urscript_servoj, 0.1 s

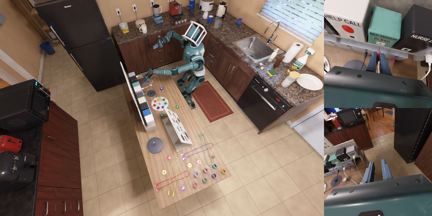R joints 90 60 -69 131 44 -81 68, 514 -220 348, 91 0 -42, 1 -100 0, 21. L joints 97 21 -113 55 69 -50 62, 743 214 148, 66 15 -74, 22 -97 0, 11. Torso joints 384. Base. Camera 595 1505 1508, -2 -54 -84, -98 16 -8
servoj([1.5777, 1.0505, -1.2008, 2.2782, 0.7599, -1.4192, 1.1798]) # right
rq_move(207) # right
servoj([1.6855, 0.3579, -1.9743, 0.9664, 1.2128, -0.8768, 1.0875]) # left
rq_move(230) # left
set_torso([0.384])
set_base([0.000, 0.000, 0.0000])

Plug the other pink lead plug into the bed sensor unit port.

servoj([1.5808, 1.0491, -1.1990, 2.2766, 0.7636, -1.4217, 1.1776]) # right
servoj([1.6716, 0.3457, -1.9797, 0.9361, 1.2186, -0.8596, 1.0774]) # left
rq_move(255) # left
set_torso([0.382])
set_base([0.000, 0.000, 0.0002])
